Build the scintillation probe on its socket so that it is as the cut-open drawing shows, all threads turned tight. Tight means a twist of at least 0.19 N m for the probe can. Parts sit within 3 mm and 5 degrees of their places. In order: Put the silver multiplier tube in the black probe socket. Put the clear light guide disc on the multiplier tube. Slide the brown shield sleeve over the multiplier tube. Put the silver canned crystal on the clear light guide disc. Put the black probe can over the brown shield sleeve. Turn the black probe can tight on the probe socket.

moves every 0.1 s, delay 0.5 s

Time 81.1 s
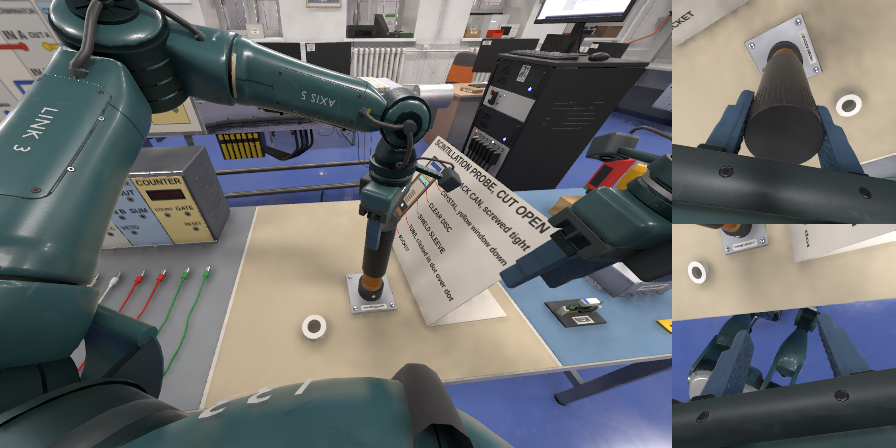C541 R558564289476596514596523514060e626540238 L519582324500600501446501416054e446510318 E518541

hold
hold
hold
hold
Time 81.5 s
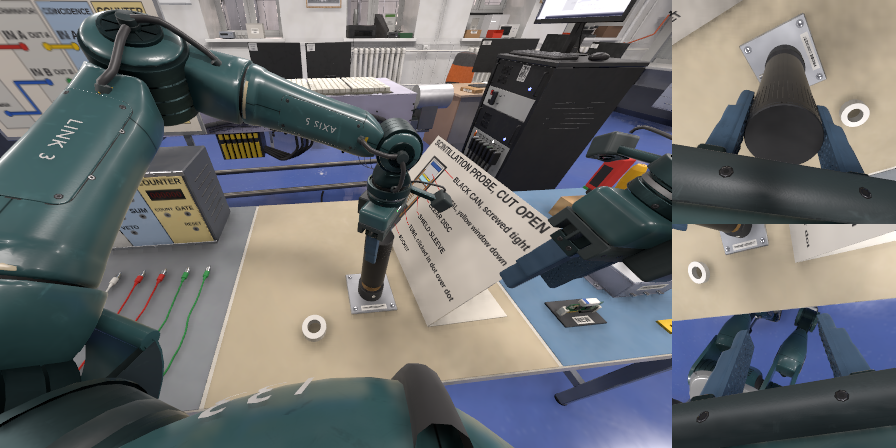C541 R558564289476596514596523514060e626540238 L519590324500600501446501416054e447513320 E518541

L500500499
L500501499
L499503499
L499504499
L500504500
L500504500
L500503500
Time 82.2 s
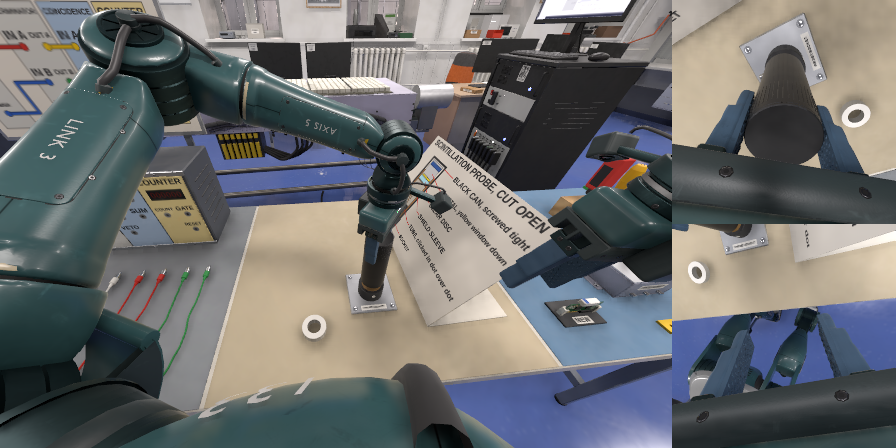C541 R558564289476596514596523514060e626540238 L519591324500600501446501416054e447513320 E518541

hold
hold
L500499500500500500500
hold
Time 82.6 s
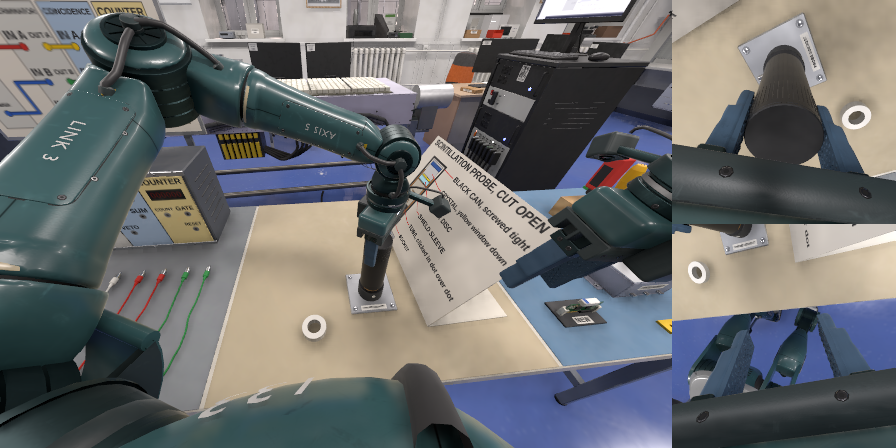C541 R558564289476596514596523514060e626540238 L519592324500600501446501416054e447514320 E518541

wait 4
L500500499500513500500
L500500499500528500500
L500500499500543500500
L499500499500554500500
L499501499500558500500
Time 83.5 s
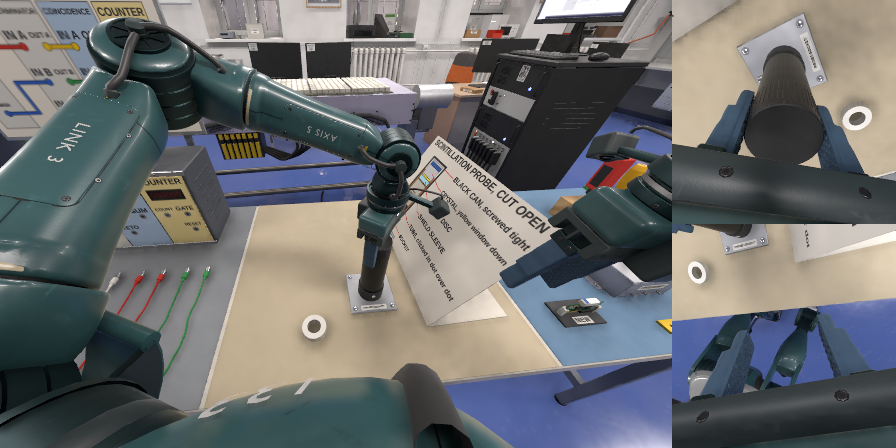C541 R558564289476596514596523514060e626540238 L519593324500600501446501416054e448514320 E518541

L499501499500559501500
L499501499500559501500
L498501499500559501500e498506502
L498501499500560501500
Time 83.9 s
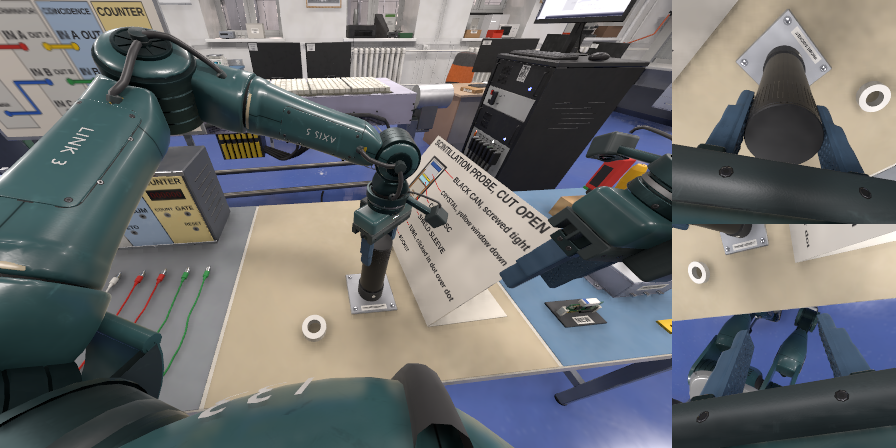C541 R558564289476596514596523514060e626540238 L519593324500600501418501442054e447517321 E518541

L498501499500559501500
L498501499500559501500
L497501500501559501500
L497501500501559501500
